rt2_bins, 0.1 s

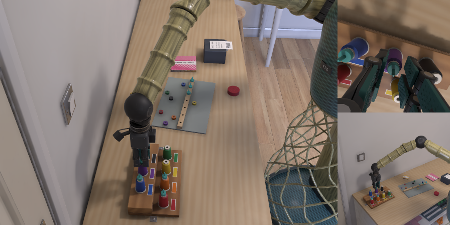R 894 36 122, 0 0 -100, -36 -93 0, 27. Base. Camera 1066 863 1080, -23 -71 -67, -95 31 0

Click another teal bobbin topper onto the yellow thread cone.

0 128 128 133 128 128 128 194 128 128 128
